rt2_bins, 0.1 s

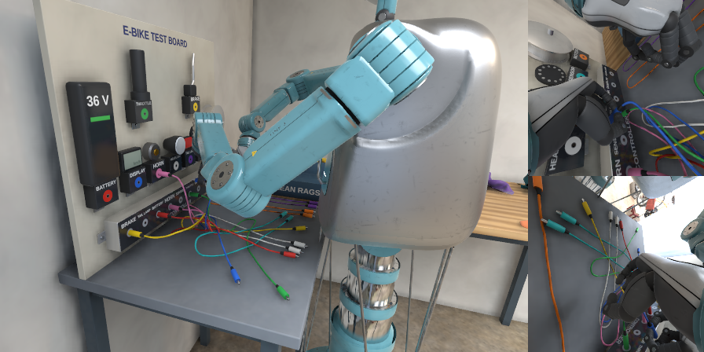R 417 -106 90, 40 7 -91, -55 81 -18, 12, tips 17 28 106, 18 66 108, 6 43 74. L 514 -42 121, 26 9 -96, -30 95 1, 0, tips 19 -36 105, 19 -57 107, 6 -45 62. Base. Camera 92 738 429, 26 -92 -30, -96 -29 4

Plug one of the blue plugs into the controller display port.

0 128 128 128 128 128 128 221 128 128 128 128 128 128 128 128 128 130 125 129 127 128 123 255 128 128 128 128 128 128 128 128 128 128 128 128
